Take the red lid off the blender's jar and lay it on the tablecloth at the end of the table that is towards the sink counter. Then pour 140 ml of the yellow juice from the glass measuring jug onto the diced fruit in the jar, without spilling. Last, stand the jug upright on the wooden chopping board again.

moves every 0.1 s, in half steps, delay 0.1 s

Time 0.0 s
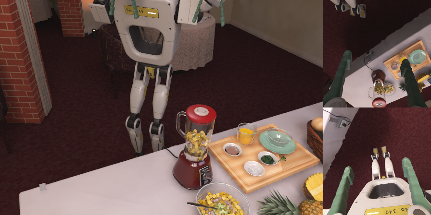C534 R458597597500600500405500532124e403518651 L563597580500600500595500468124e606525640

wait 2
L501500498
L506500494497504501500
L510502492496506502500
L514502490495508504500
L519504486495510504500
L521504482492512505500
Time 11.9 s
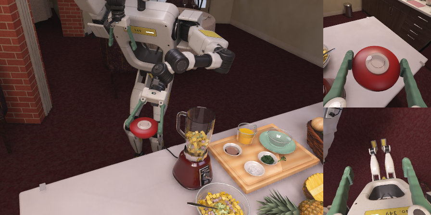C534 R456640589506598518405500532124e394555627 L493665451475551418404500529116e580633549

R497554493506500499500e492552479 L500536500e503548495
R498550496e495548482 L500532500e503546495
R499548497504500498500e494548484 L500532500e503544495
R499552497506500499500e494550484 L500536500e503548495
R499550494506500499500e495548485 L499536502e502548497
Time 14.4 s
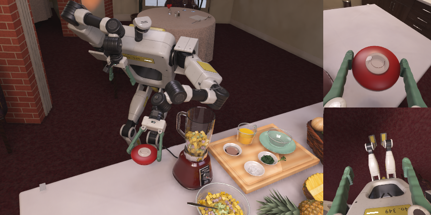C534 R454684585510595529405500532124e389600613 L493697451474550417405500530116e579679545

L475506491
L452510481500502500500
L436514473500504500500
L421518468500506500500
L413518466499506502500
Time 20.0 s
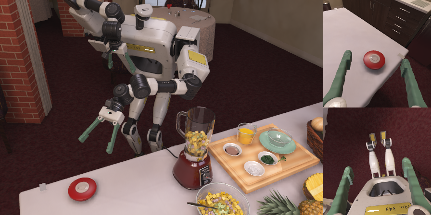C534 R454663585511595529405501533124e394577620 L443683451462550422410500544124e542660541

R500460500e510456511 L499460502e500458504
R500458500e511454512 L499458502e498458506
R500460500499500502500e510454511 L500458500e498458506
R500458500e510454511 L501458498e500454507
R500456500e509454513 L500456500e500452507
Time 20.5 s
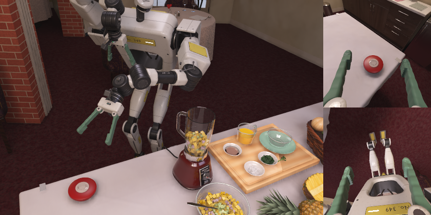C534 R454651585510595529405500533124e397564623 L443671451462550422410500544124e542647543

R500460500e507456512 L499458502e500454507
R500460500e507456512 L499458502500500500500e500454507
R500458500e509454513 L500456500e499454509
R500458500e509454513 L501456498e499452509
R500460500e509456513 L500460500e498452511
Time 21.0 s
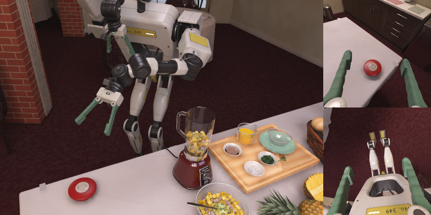C534 R454640585510595529405500533124e399551627 L443660451462549422410500544124e541634545

R500462500e509456513 L500462500500500500500e498454511
R500462500e510456514 L500460500e497452512
R500462500e510456514 L500462500e496452514
R500462500e510456514 L499464502e495454516
R500464500e512456515 L500466500e494452517
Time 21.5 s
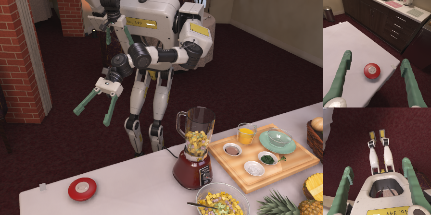C534 R454628585510595529405500533124e403539630 L443648451462549422410500544124e540621549

R501468498e515456514 L500472500e492454521
R500474500e514460511 L500482500e488456523
R501480503498498499500e509470513 L500496500e489472517
R500488500 L500510500503500499500
R500496500 L503512499
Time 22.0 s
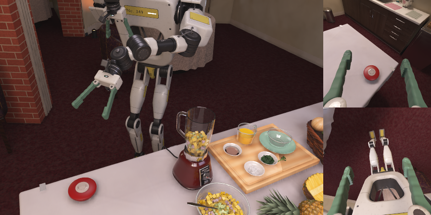C534 R454622586510595529405500532124e406530633 L443645451462550422410500544124e537612554

hold
hold
hold
L509502508501496498500
L520512513506492499500
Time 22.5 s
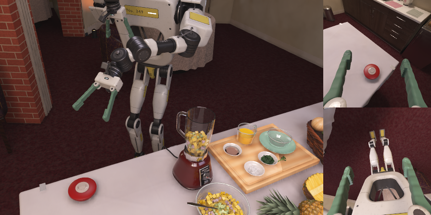C534 R455622586510595528405501532124e406530634 L444646451462550422410500543124e537612553

L540528523510484499500
L558540532514476500500
L568548541517472499500
L575550546520470499500
L577550547521470497500
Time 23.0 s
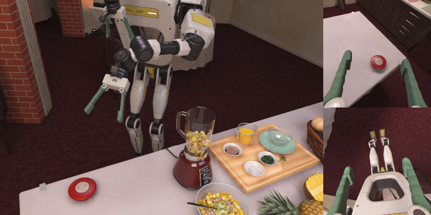C534 R455622586510595528405501532124e406530634 L458656460478560423403496525124e544619553

L579550548521468497500
L579550548520468499500
L575546546520470499500
R500500500 L555530533515476498500
L530516519508486498500e488494500
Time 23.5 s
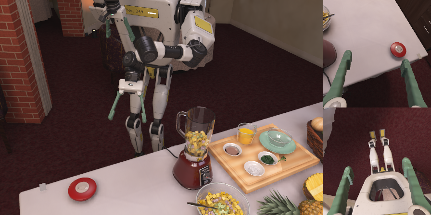C534 R455622586510595528405501532124e406530634 L479669473498573432400494497124e545627555

L515508514506490499500e500460493
L519508512506490499500e508434488
L526510512506490499500e509440489
L526514514507492500500e507458493
L523510512507492500500e505464496
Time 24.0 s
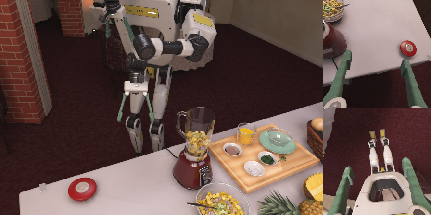C534 R454622586510595528405501532124e406530634 L485673477505576435401495487124e548615553

L524508515507490500500e504460498
L539518525509484501500e509446496
L557524534512478500500e514438497
L571524541513474501500e517438499
L580524549513470501500e521440504
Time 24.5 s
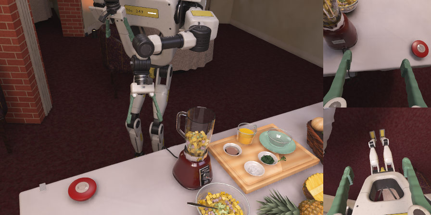C534 R454622586510595528405501532124e406530634 L496677483514581442404496472124e552600552

L590522553513466501500e525446506
L591518554513466501500e529450507
L591514554513466501500e533454507
L593504552511464502500e536450511
L594500550508464503500e538446515
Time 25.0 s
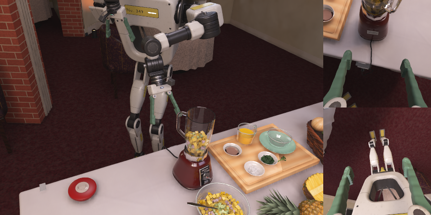C534 R454622586510595528405501532124e406530634 L522683498528586458418498443124e561586554

L593498548505464503500e536444518
L592500542505464503500e530446519
L588500533505464503500e531460518
L590504527504464500500e540490511
L588504518503464499500e544506509
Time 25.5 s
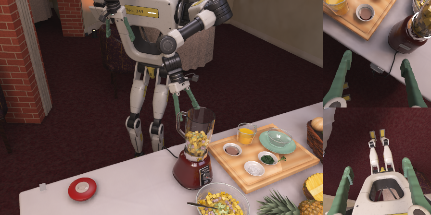C534 R454622586510595528405501532124e406530634 L548683509537589472443498418124e572575559

L588506514503464499500e541506510
L586506510502464501500
L584508506502464501500
L582508502501464498500
L582512498501464498500
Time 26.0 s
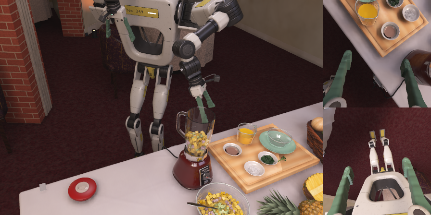C534 R454622586510595528405501532124e406530634 L574685512544589490478500402124e583579561

L581512495501464498500
L580510490499464497500
L579512489499464497500
L576512489499466497500e495522492
L570512488499468497500e490520494
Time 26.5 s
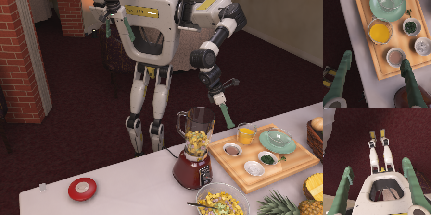C534 R454622586510595528405501532124e406530634 L597688510546589507513501401124e586586561

L555508488497474498500
L538506493498484499500
L522502495498492499500
L510502499
hold
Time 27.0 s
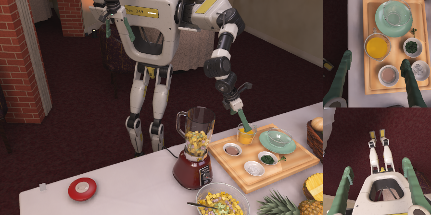C534 R454622586510595528405501532124e406530634 L606690508545588513528500404124e585589560

hold
hold
L500510500500502500500
L502522504501504498500
L510540506501506498500
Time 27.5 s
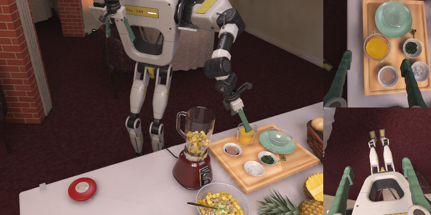C534 R454622586510595528405501532124e406530634 L606692508546588512526500403124e585590560

L520554506500506500500
L526560507
L529558507
L527550506
L523542505
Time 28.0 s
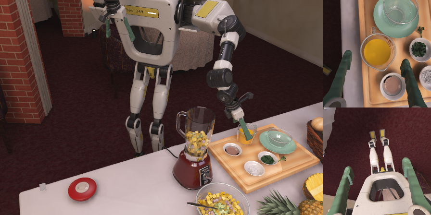C534 R454622586510595528405501532124e406530634 L613708510546588511524500403124e588599560

L520538506
L518538505
L515532502
L512522503
L506510502
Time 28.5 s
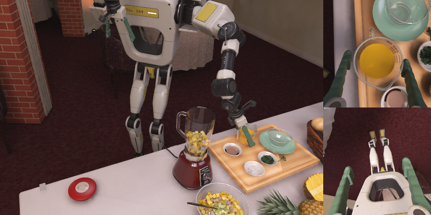C534 R454622586510595528405501532124e406530634 L618717511546588511524500403124e589605560

hold
hold
L500500500500500500460
L500500500500500500460
L500500500500500500460
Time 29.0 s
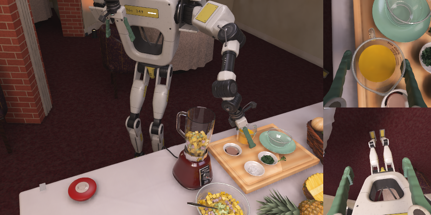C534 R454622586510595528405501532124e406530634 L618717511546588511524500403121e589606560

L500500500500500500460
L500500500500500500460
L500500500500500500473
hold
hold
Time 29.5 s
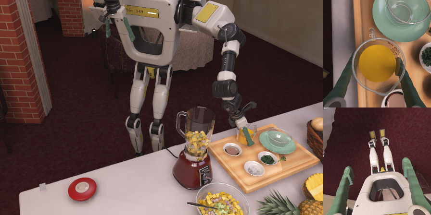C534 R454622586510595528405501532124e406530634 L618717511546588511524500403088e589606560

L500494500
L500482500
L500462500
L497442501
L497438501
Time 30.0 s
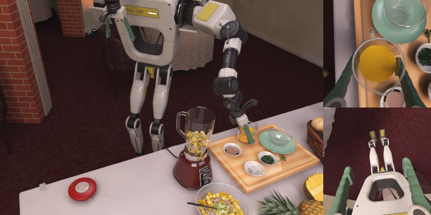C534 R455622585510595528405500532124e406530634 L618710511546588511523499403088e592601562

L499452502
L499474502
L500490500
hold
L500496500
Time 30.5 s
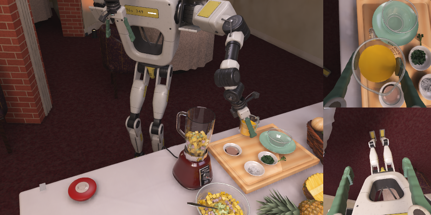C534 R455622585510595528405500532124e406530634 L618704511546588511524500403088e593597562

hold
hold
L497492498500504500500
L492482495501506498500
L487468491501512498500
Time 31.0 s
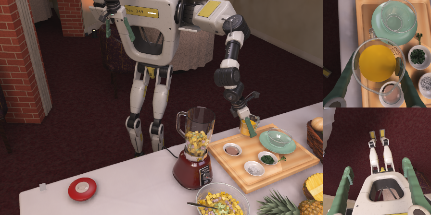C534 R455622585510595528405500532124e406530634 L617702511546588510521500402088e593596562

L481454485499518497500
L476438482500524496500
L469426478500528496500
L467420474500532496500
L465416473503534495500
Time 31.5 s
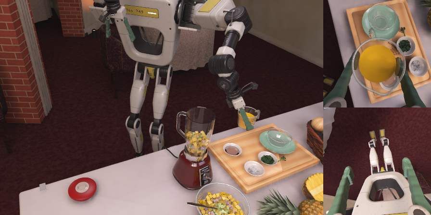C534 R454622586510595528405500532124e406530634 L610685505550586498496499400088e594585565

L463414472502534494500
L462414471502536494500e492448512
L463414472502536494500e493448515
L463414472500534496500e491446513
L462418466500534496500e489450514
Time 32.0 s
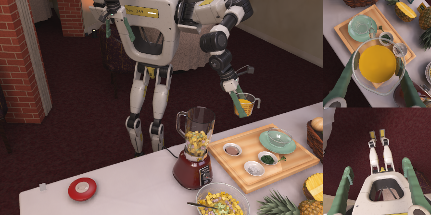C534 R454622585510595528405500532124e406530634 L600661497551584481463502407088e593571569

L461422461502534494500e485460509
L459428452500534493500e480466506
L457434444499534494500e475470503
L458444440499530494500e471478498
L457448434497528493500e466482495
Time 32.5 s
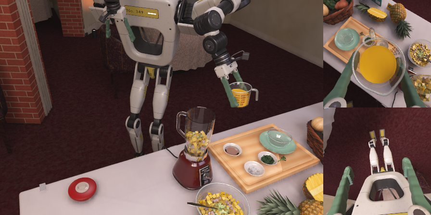C534 R454622586510595528405500532124e406530634 L589643483547581466435505424088e586562569

L458460428496528495500e461492487
L463476429497524493500e460502484
L463476424494522494500e461512480
L465486425496520495500e462532471
Re499500502 L466490424496518495500e459540471
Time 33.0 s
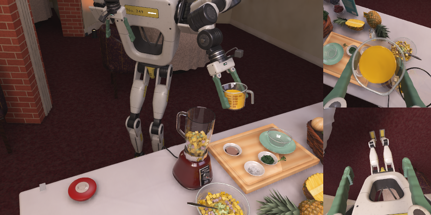C534 R454622585510595528405501532124e406530634 L577635460541578453419508442088e574565564

L468490425496518495500e452544471
L466490426493518496500e446540473
L468496432496516495500e434544477
L458500447494514494500e444536481
L446506465493512493500
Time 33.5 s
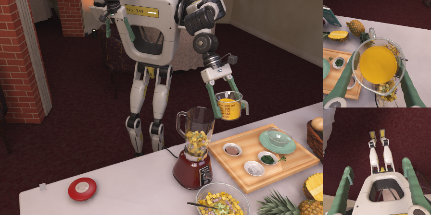C534 R454622585510595529405500532124e406530634 L568635444537575445412510454088e557577556

L446498492493510493500
L454508523496504495500
L470506528495502497500
L483502520
L492502509
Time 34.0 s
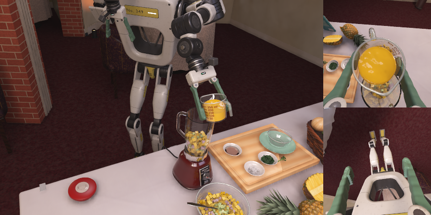C534 R455622586510595528405501532124e406530634 L558636446538570439410512458088e560575557

hold
hold
hold
hold
hold
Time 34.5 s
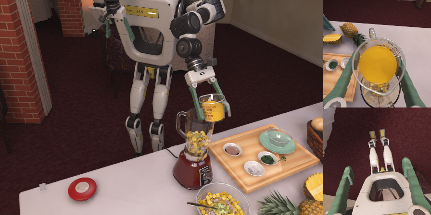C534 R454622585510595528405501532124e406530634 L557636446537571440410512458088e560575557

hold
L499498502
hold
hold
hold
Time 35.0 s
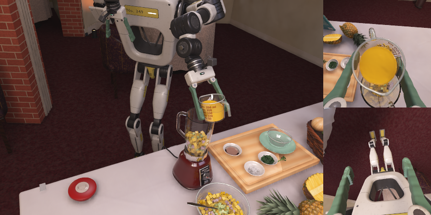C534 R454622585510595528405501532124e406530634 L557637446537571440410512458088e560575557

L501496503
hold
hold
hold
L499496502
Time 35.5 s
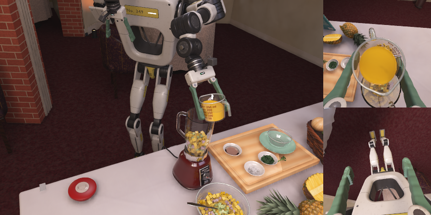C534 R454622585510595528405501532124e406530634 L557637446537571440410512458088e560575557

hold
hold
hold
hold
hold
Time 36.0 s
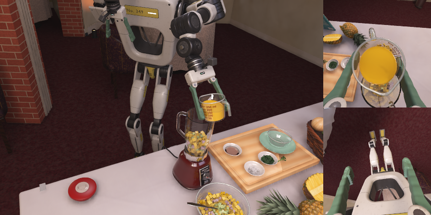C534 R454622585510595528405501532124e406530634 L557637446537571440410512458088e560575557

hold
hold
hold
L501496503494500494500
L501496503489498488500
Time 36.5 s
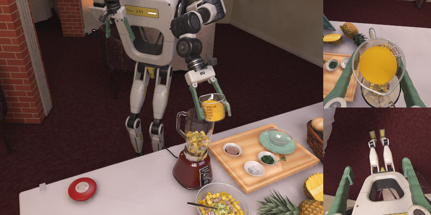C534 R454622585510595528405501532124e406530634 L558636446540567438411513457088e561575557

L499494502485500486500
L499490502483500482500
L499490502481500481500
L498490503481500478500
L503486499477500476500
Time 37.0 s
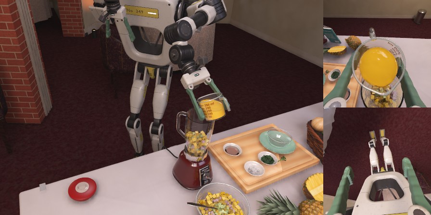C534 R454622585510595528405501532124e406530634 L558635446549550429413520454088e561575557

L506484494476500475500e490518494
L507486493481500481500e497522493
L506490494489500488500e499520494
L507494497492500490500e500516496
L504496498490500489500
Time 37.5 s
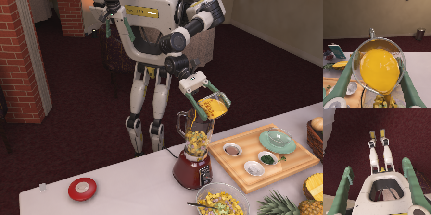C534 R455622585510595528405501532124e406530634 L559632444556529423417527450088e560580556

L503498499490500489500e500518496
L500496500489500491500
L503498499491500492500e502520497
L503502499492500490500
L503500499490500489500e500522496
